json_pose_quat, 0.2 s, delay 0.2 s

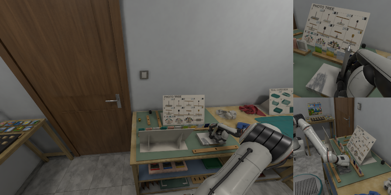R 503 -453 44, 8 43 -90, 100 -1 8, 14, tips 25 41 154, 25 89 157, 9 64 89, -15 61 79, -31 59 73. Base. Camera 30 145 775, 84 -8 -53, -9 -100 0
{"arm": {"position": [0.503, -0.453, 0.044], "rotation": [0.128, -0.686, -0.691, -0.186], "gripper": 0.014, "thumb": [0.025, 0.041, 0.154], "index": [0.025, 0.089, 0.157], "middle": [0.009, 0.064, 0.089], "ring": [-0.015, 0.061, 0.079], "little": [-0.031, 0.059, 0.073]}, "base": [0.000, 0.000, 0.000]}

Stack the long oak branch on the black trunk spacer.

{"arm": {"position": [0.504, -0.461, 0.060], "rotation": [0.128, -0.686, -0.691, -0.187], "gripper": 0.023, "thumb": [0.024, 0.036, 0.155], "index": [0.024, 0.098, 0.157], "middle": [0.009, 0.063, 0.103], "ring": [-0.014, 0.057, 0.089], "little": [-0.031, 0.057, 0.081]}}
